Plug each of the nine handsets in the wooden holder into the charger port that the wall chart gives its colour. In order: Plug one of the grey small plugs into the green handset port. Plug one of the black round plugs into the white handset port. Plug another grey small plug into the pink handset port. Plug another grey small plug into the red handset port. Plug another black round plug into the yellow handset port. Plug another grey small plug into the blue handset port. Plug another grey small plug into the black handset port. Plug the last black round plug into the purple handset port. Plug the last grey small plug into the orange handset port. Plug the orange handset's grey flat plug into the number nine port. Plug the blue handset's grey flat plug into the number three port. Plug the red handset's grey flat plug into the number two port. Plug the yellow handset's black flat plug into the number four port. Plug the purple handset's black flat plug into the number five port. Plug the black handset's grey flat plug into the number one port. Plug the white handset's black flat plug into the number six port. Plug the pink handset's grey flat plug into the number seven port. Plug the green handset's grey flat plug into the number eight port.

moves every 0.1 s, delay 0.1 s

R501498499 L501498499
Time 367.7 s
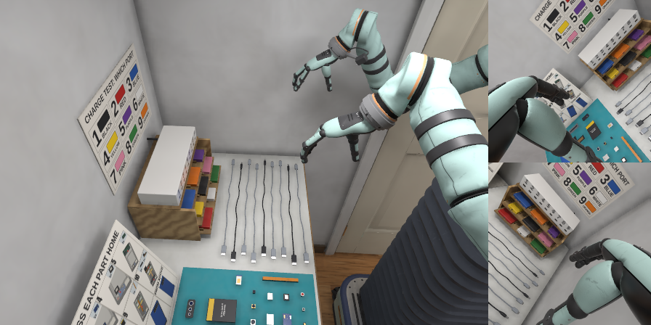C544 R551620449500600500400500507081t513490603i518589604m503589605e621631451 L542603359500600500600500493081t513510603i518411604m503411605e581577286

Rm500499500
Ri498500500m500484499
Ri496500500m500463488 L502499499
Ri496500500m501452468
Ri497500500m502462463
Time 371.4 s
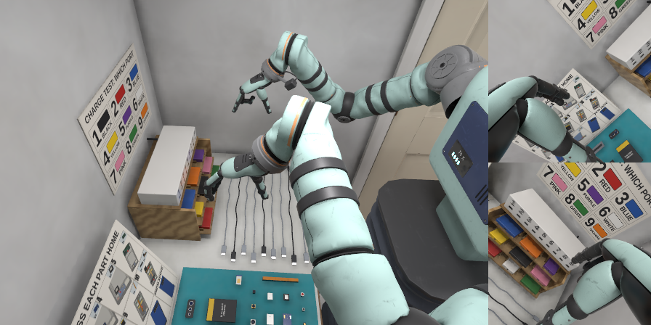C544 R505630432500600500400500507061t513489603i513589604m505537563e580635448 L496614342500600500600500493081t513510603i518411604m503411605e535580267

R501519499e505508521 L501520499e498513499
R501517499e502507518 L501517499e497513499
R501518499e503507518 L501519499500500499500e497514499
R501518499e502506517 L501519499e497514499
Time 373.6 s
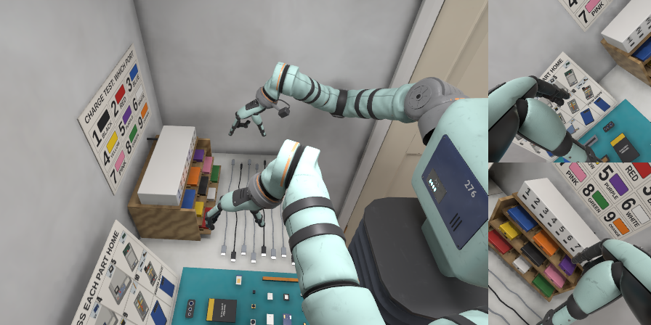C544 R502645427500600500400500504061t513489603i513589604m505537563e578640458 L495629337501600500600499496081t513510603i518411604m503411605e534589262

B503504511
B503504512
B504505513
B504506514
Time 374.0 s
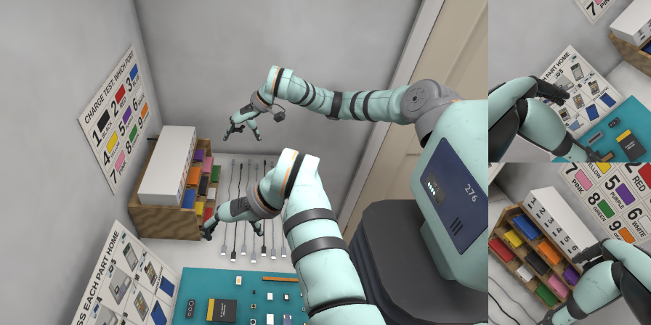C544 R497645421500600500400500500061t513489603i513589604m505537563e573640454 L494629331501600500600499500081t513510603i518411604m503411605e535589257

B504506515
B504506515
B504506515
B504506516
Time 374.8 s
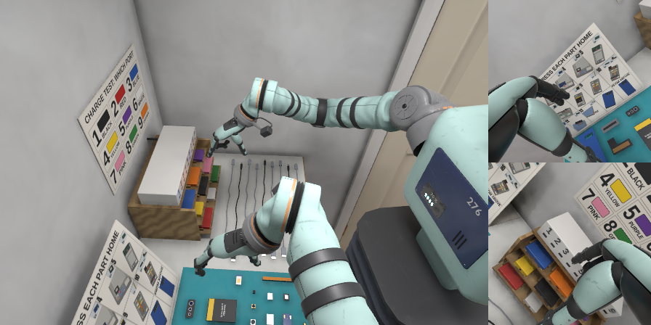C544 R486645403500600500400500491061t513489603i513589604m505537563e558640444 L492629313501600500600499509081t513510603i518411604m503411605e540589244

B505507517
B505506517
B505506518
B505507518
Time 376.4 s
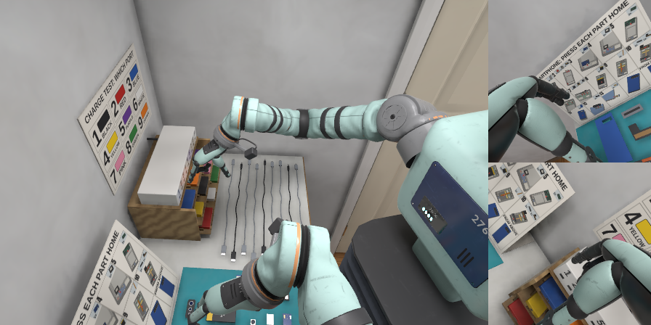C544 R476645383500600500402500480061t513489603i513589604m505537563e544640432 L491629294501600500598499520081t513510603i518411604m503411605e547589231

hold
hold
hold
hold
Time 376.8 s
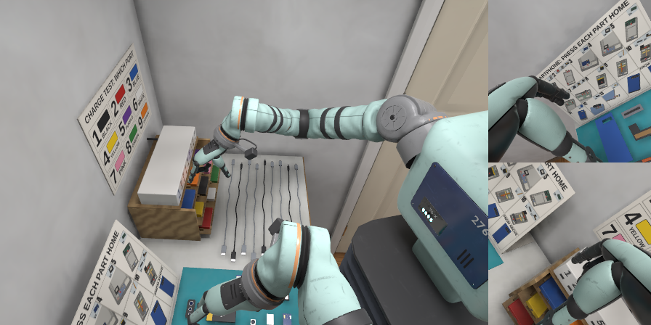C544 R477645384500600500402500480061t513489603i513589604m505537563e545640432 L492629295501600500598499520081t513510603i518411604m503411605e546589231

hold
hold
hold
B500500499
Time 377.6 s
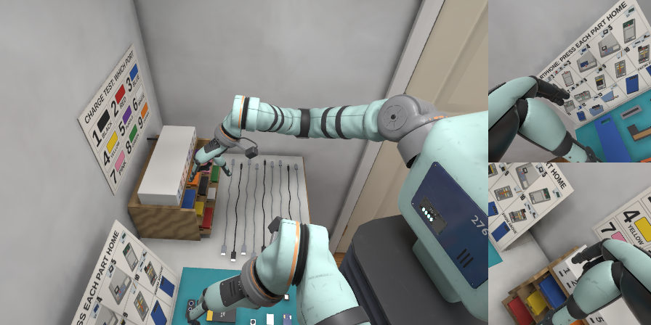C544 R478645386500600500402500482061t513489603i513589604m505537563e547640435 L491629297501600500598499518081t513510603i518411604m503411605e545589233

R502499501 L501499500 B501501503
R503499501501500500500 L501500499
R502501501502501500500t500502501i500498501 L500503498502501501500t500498501i500502501m500501500
R505503508502501500500t500509503i500491503m500500498 L502505502503502502500t500493502i500504501m500503500
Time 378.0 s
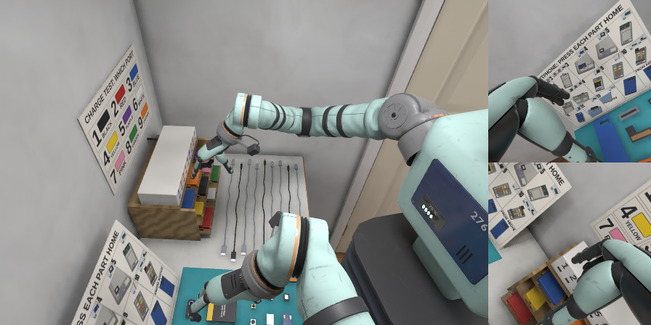C544 R478646387500600501402500482061t513489603i513589604m505537563e547640435 L491630297501600500598499518081t513510603i518411604m503411605e545590233

R509505516503501500500t500504501i500496501m500500499 L504507507503503503500t500499500i500501500m500501500
R511507521504502501500t500509502i500492502 L504509509504504503500t500499500i500501500m500502500
R511509524505502501500t500500499i500501500m500500501 L504512510505505503500t500499500i500502500m500504500
R511512527506502500500t500502500i500498500 L503515510507506504500t500494501i500505501m500502500
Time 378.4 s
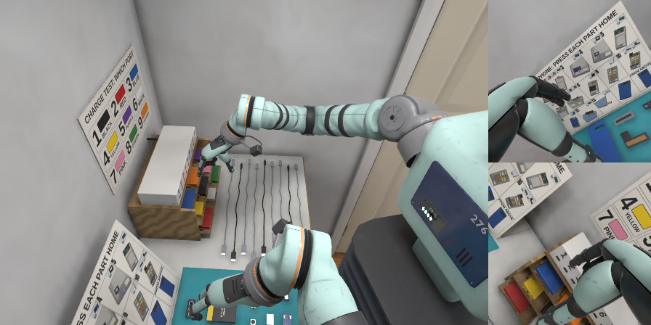C544 R481649395499600506401500484050t513497605i513581606m505537562e554641439 L492634300497600506599502513081t513507604i518414605m503413605e546595231

R511514528506503500500t500510501i500490501m500500499e522507509 L502517510508507505500t500497500i500503500
R510515529507503500500t500502500i500498500m500499500e522508508 L503518510507507505500t500497500i500502500m500501500
R510516529507503500500t500503499i500495499m500499500e522507508 L504518511507506505500t500490501i500506501m500505500
R510517529507503501500t500499499i500502499m500500501 L504518512508506505500t500499500i500502500m500502500
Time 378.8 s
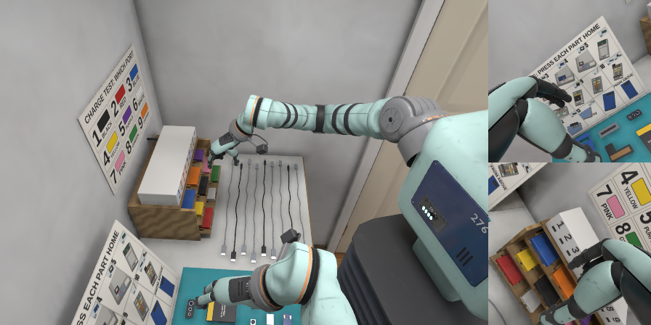C544 R486656408500599515401502488042t513502605i513576607m505536562e564644444 L492642306492598517600508503074t513503604i518418605m503415605e547606229

R510517529508503501500t500505499i500495499 L503518512508507505500t500496500i500505500m500505500
R509518528508503501500t499504500i499497500 L503518511508507505500m500505500
R508519527507503500500t499509500i499492500 L503519511508506505500t500497500i500504500
R507518527507503500500t500501500i500499500 L503518511507506505500t500497500i500503500m500505500
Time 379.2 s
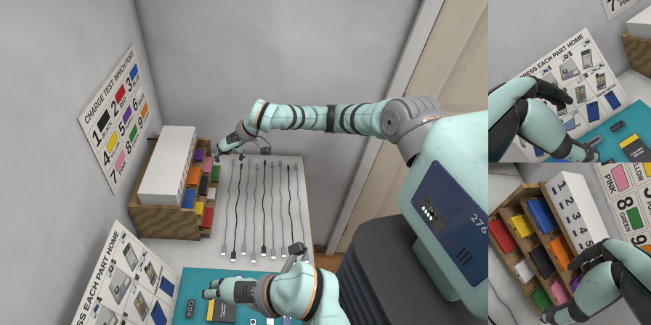C544 R490665421500597525400502492037t513505604i513573606m505537563e574646446 L493650312487595529599515495063t513498605i518423605m504421605e551618228

R506519527507503501500t501509500i501492500m500500498 L503518511507507505500t500496500i500504500m500505500
R505520527507503501500t500501500i500499500m500500499 L503518512508507505500i500504500m500505500
R504520526507503501500t500507500i500493500m499500500 L503518512508506505500t500497500i500504500m500505500
R503520526507503501500t500509500i500495500m500500501 L503519511508506505500t500497500i500504500m500505500
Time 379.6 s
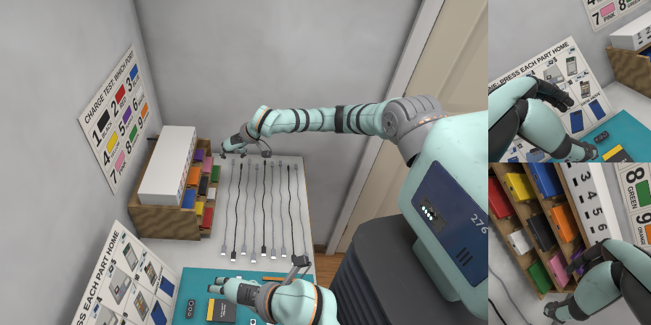C544 R492674434501594535400502497029t513511605i513567606m505537561e582647447 L494659318485590541597522487055t513495605i518428605m504427605e554628228

R502521526506502500500 L503519511508507505500t500497500i500504500m500505500
R502521526505502500500t500504500i500494500 L503519511508507506500t500497500i500504500m500504500
R501522525505502501500t500504500i500495500 L502519511508506505500t500497500i500505500m500505500
R500524524505502501500t500508498i500490498m500500499 L503518512508506505500t500497500m500504500
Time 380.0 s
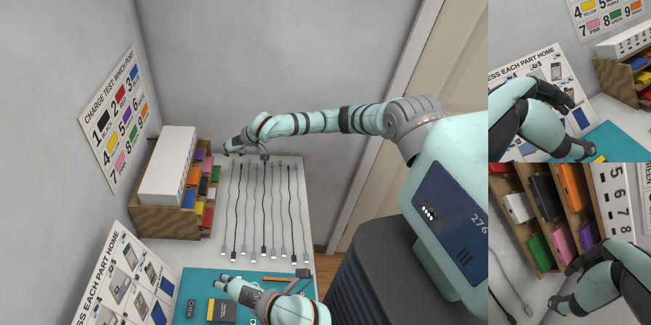C544 R492684446502591542400502501018t513518605i513561606m505537562e586648447 L495668323483583553593532480047t513491605i518432605m504432605e559638230

R499524523505502501500t500501500i500498500m500500501 L503518512507506505500t500496500i500505500m500505500
R499525522504502501500t500501500m500500501 L503518511507506505500t500496500m500504500
R498523520504501501500t500498501m500500501 L503517510507506505500t500496500i500504500m500504500
R498520518504501501500 L503515509507506504500t500495500i500503500m500503500
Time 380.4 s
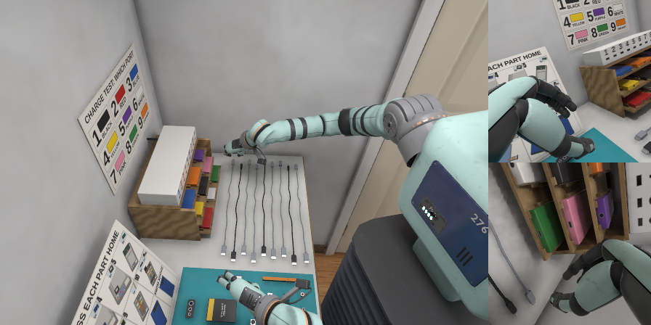C544 R492696456503588548400501504013t513521604i513558606m505536563e586650446 L495676329483576563588540476038t513487605i518437606m504437605e563647234

R498517515503501501500i499500500 L503512507505505503500i500503500m500503500
R499514512503501500500 L503509505504503503500t500495500
R499509508502501500500 L502506503503502502500t500496499i500503499
R500505505 L501503502502502501500t500488497i500508498m500504499
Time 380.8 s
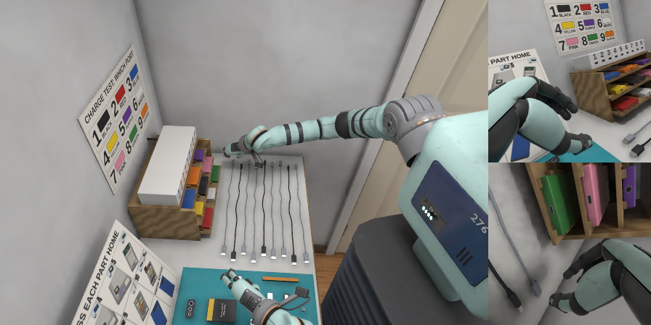C544 R491703463503585552400501505014t513521605i512558606m505537563e584651444 L496681333484570569585546473030t513483605i518440605m504440605e565651237

R500502503501500501500 L500501501t500498500i500502500m500501500
L501500500t500494499i500504499m500502499
R501498499 Lt500504501i500496501m500499500
hold
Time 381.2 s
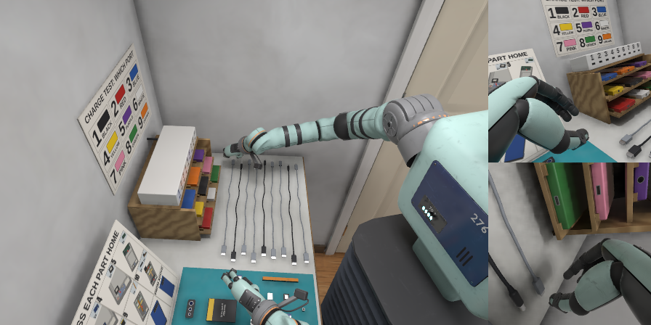C544 R490705464503585553400500505014t513521605i512558606m505537563e584652444 L496682333484569570584547473020t513477604i518445604m504443605e565651237

hold
hold
hold
R502496500 L502497499
hold
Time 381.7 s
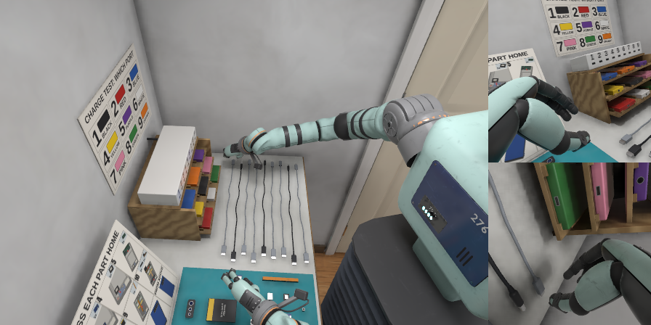C544 R490705464503585553400500505014t513521605i512558606m505537563e584652444 L496682333484569570584547473025t513480604i518442605m504442605e565651237

R502497499
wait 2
L501498500
hold
R501499500
R501500501
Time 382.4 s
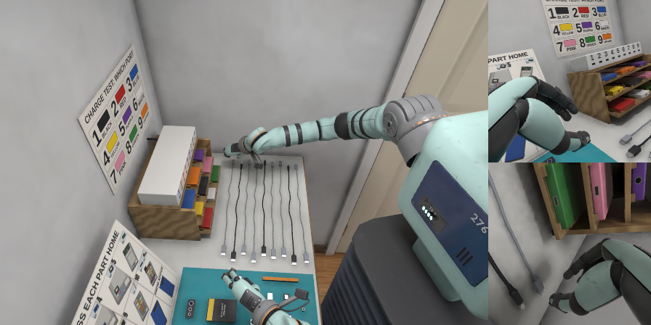C544 R491704464503585553400500505014t513521605i512558606m505537563e584651444 L496682333484569570584547473025t513480604i518442605m504442605e565651237

R500501501t500501500i500499500
R500502501
R500503502
R500503502
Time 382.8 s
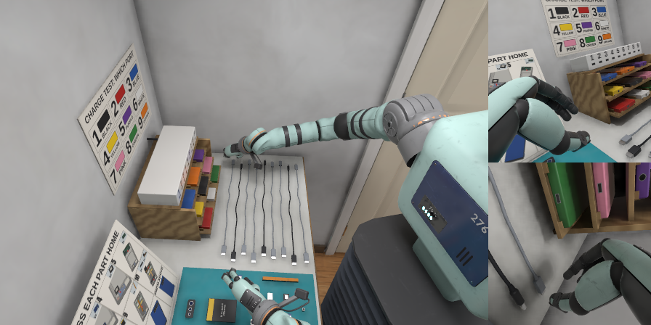C544 R490706465503585553400500505013t513521605i512558606m505537563e584652444 L496682333484569570584547473025t513480604i518442605m504442605e565651237

R500503502500501500500
R501503501
R501503501
R501504501
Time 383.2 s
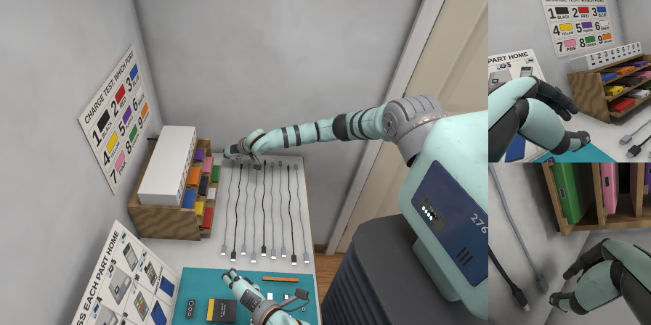C544 R490708466503585553400500506013t513522605i512557606m505537563e583652443 L496682333484569570584547473025t513480604i518442605m504442605e565651237

R501504501
R501503500
R501503500
R501503500
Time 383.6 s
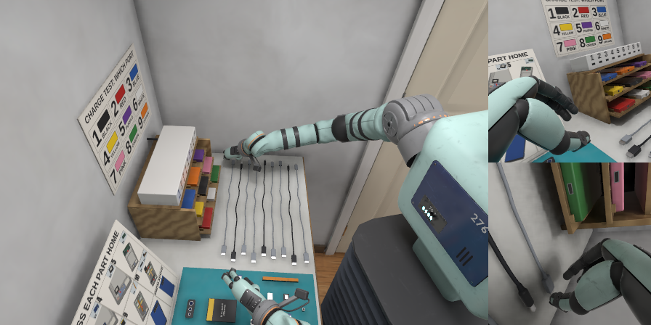C544 R490711467503585553400500506013t513522605i512557606m505537563e582653443 L496682333484569570584547473025t513480604i518442605m504442605e565651237

R500503500
R500504499
R501504499
R501503499
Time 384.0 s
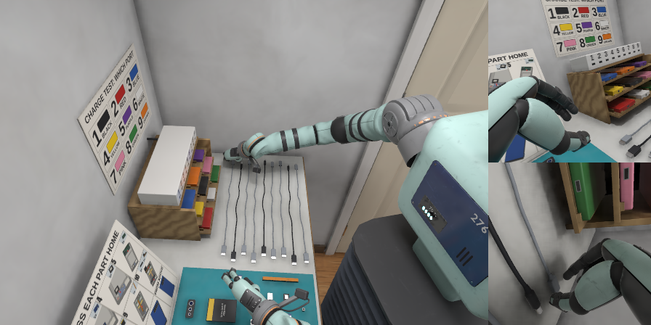C544 R490713467503585553400500506013t513522605i512557606m505537563e582654442 L496682333484569570584547473025t513480604i518442605m504442605e565651237

R501503500
R502502500
R502498499i500499500
hold
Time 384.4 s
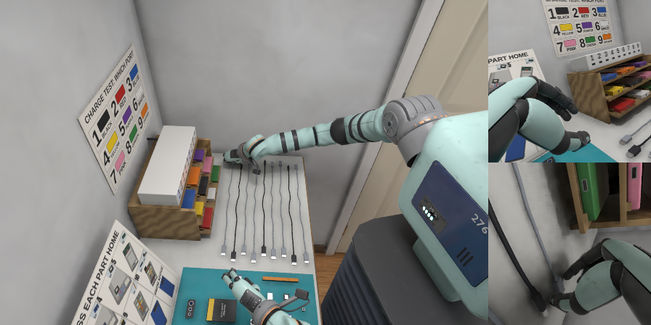C544 R490714467503585553400500506012t512522605i512558606m505537563e582654441 L496682333484569570584547473025t513480604i518442605m504442605e565651237

R501498501
hold
hold
hold
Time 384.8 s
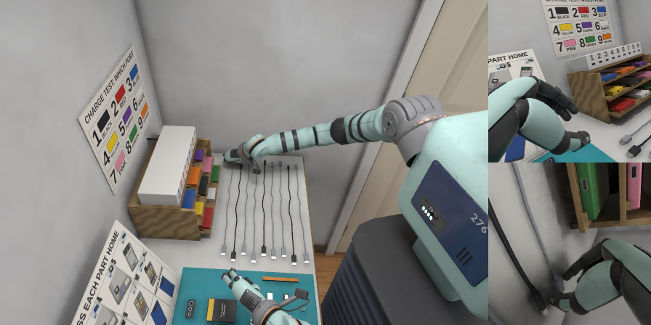C544 R490714467503585553400500506012t512522605i512557606m505537563e582654442 L496682333484569570584547473025t513480604i518442605m504442605e565651237

Rt500504500i500495500
Rt501505499i501494499m500500499
R502498500t501513497i502486496m500500497
Rt501513497i502487496
R501498499t500508498i501493498m500500497
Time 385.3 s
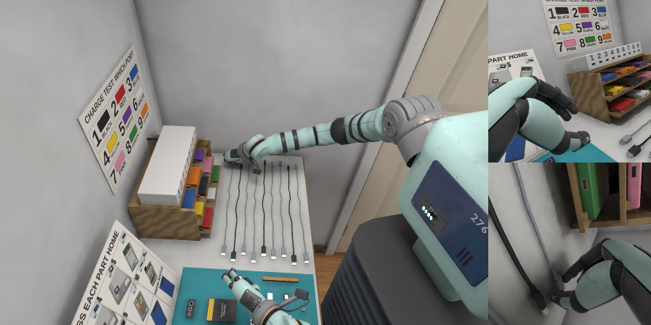C544 R490714467503585553400500506002t513528604i513549604m505537561e582654442 L496682333484569570584547473025t513480604i518442605m504442605e565651237

Rm500500497
Rt501507498i501493498
Rm500500497
Ri501492498
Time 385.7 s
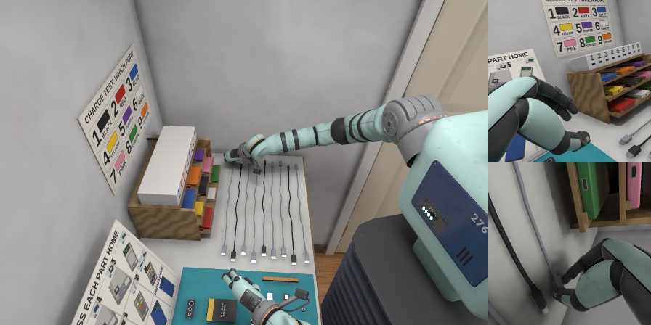C544 R490714467503585553400500506001t513529604i513548605m506537556e582654442 L496682333484569570584547473025t513480604i518442605m504442605e565651237

hold
Rt501508498m500500498
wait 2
R501498500m500500498
R501496500
R501494499
R501493498t502505498i501494498m500501499
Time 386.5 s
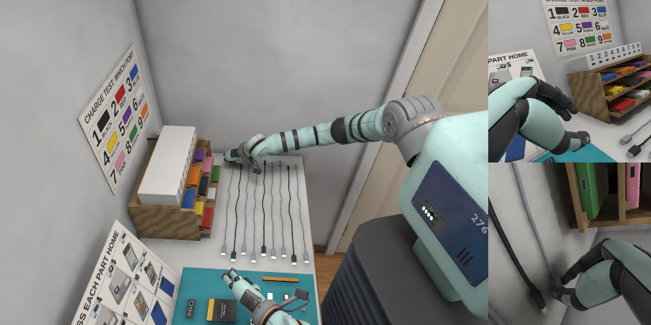C544 R490713467503585553400500506000t512532603i514546604m506537554e582654442 L496682333484569570584547473025t513480604i518442605m504442605e565651237

R501491498t501505499i501496499m500501500
R501491499t500501500i500499500
R500493499t500502500i500499500m500500501
Rt500503499i500497499
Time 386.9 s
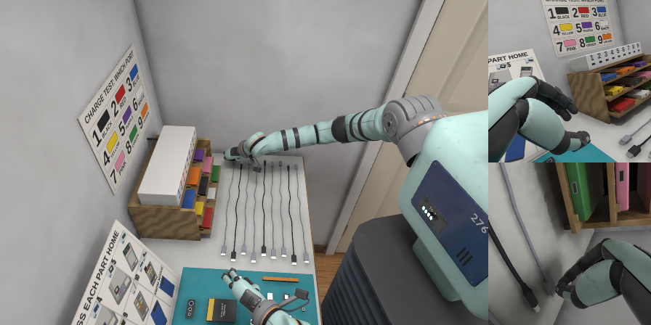C544 R490711467503585553400500506000t513535603i514543604m506538553e583653443 L496682333484569570584547473025t513480604i518442605m504442605e565651237

R501499499t500499502i500500502m500499509
hold
Rt499500502i500499501
Rt500501500
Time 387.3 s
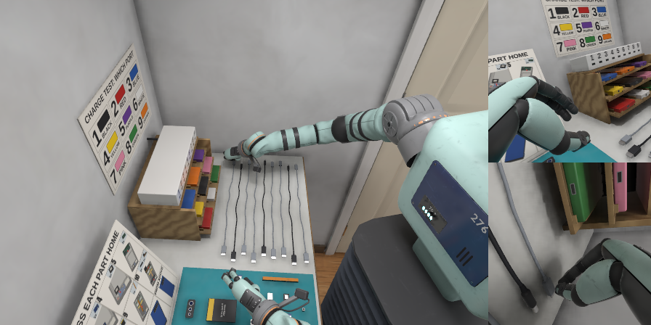C544 R490711467503585553400500506000t513534604i514544606m506536561e583653443 L496682333484569570584547473025t513480604i518442605m504442605e565651237

Rt500506498i501493497m499500500
Rt501506498i501494498m500500499
Rt500498500i500505501
Rt500481503i498522504
Rt498464501i497540500m500500501
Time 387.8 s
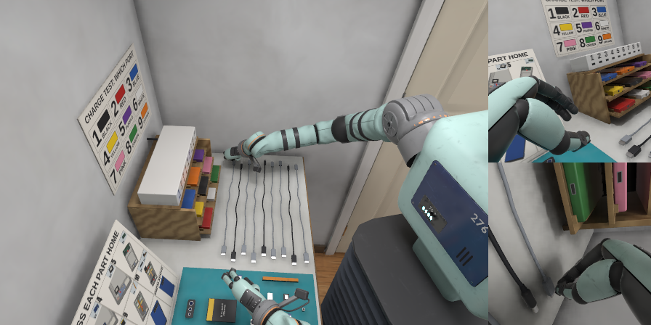C544 R490711466503585553400500506000t513532605i514547606m506537561e583653442 L496682333484569570584547473025t513480604i518442605m504442605e565651237

Rt501463500i499541498
Rt500470497
Rt501482497
Ri500507498
